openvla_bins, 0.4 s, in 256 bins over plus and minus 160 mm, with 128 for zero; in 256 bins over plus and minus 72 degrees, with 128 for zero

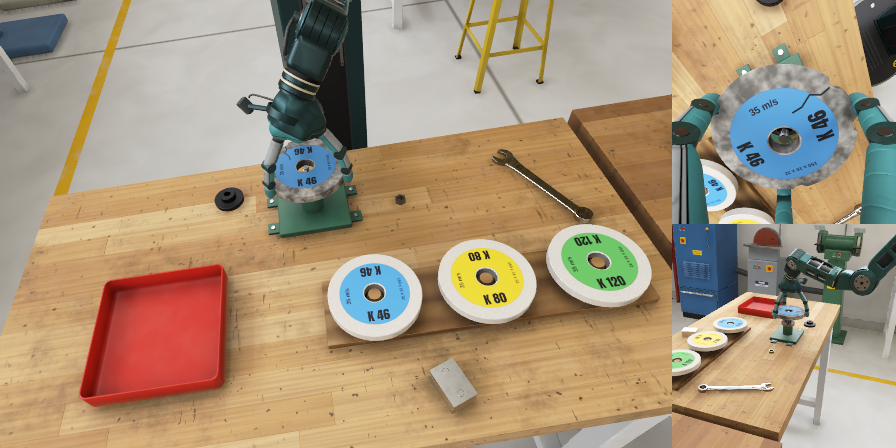R -55 -102 837, 8 63 77, 75 -55 36, 142, tips 0 -79 154, 69 40 153, -68 39 153. Base. Camera 697, -9 -63 -77

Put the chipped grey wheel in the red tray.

126 116 113 128 128 128 219 128 128 128 129 128 128 128 127 128 128 128 128
